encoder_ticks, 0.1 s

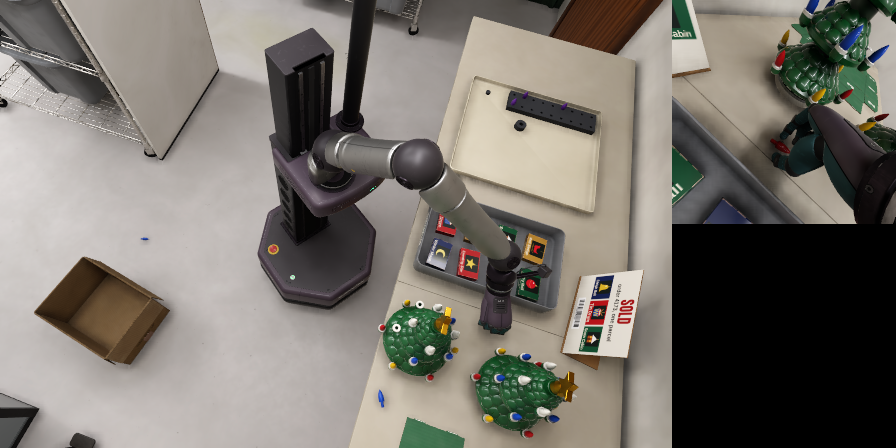R joints -3 45 22 87 108 -42 -71, 660 121 855, 9 11 -99, 79 -62 0, 13, tips 15 27 124, 16 67 126, 6 43 74, -10 41 63, -22 39 58. Torso joints 616. Base. Camera 553 -398 1953, -31 28 -91, 58 81 5
2013,2561,2295,3042,3281,1570,1243,13,15,27,124,16,67,126,6,43,74,-10,41,63,-22,39,58,616,0,0,2048

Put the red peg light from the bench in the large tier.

2008,2524,2242,3127,3158,1699,1469,14,15,27,124,16,66,125,6,44,74,-10,41,65,-21,39,59,616,0,0,2048
